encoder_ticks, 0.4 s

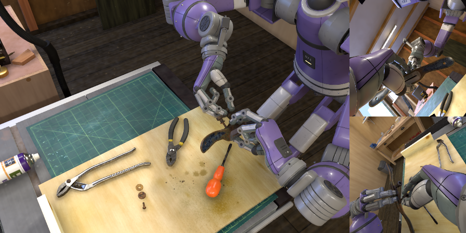R joints 108 33 -67 119 55 -56 127, 509 103 1065, -4 93 -37, 95 -8 -31, 7, tips 14 35 124, 24 57 126, 6 57 125, -10 42 56. L joints 69 24 9 87 116 -94 -72, 521 164 1052, 25 -83 -49, 26 54 -80, 24, tips 14 -29 124, 23 -66 125, 5 -71 125, -10 -43 55. Torso joints 357. Camera 892 459 1618, -37 -55 -75, -84 55 1
3278,2426,1284,3398,2673,1409,3495,7,14,35,124,24,57,126,6,57,125,-10,42,56,2838,2324,2150,3034,3372,978,1228,24,14,-29,124,23,-66,125,5,-71,125,-10,-43,55,357

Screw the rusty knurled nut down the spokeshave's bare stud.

3277,2427,1283,3399,2671,1411,3494,10,14,33,124,24,59,126,6,59,125,-10,42,56,2838,2324,2151,3035,3372,980,1229,9,17,-52,116,22,-58,123,6,-54,118,-10,-42,56,357
